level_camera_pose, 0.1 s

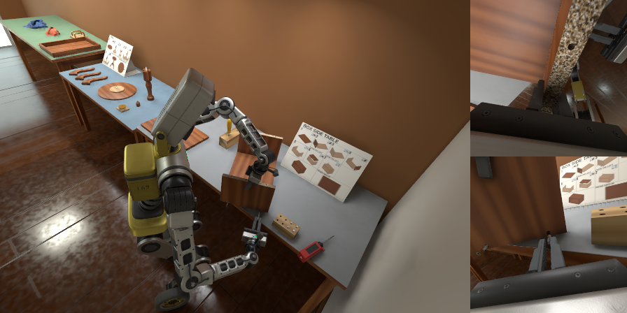R 212 1027 691, 23 0 97, 97 -1 -23, 9. L 145 883 787, -27 96 6, -23 0 -97, 18. Base. Camera 1780, 6 66 75, 100 -9 0
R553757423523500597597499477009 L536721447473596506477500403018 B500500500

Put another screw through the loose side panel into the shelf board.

R553757423524500597597500476008 L536720447473596507477500403000
